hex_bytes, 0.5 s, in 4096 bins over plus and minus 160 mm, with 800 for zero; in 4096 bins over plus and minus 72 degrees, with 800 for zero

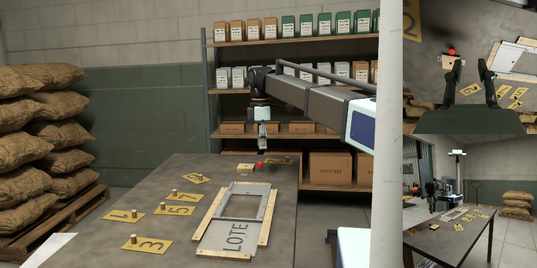R 191 327 1267, 0 100 0, -4 0 -100, 34. Camera 447, -1 22 98, 100 6 0

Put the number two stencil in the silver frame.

AF12AA95F7F98089AFA5D
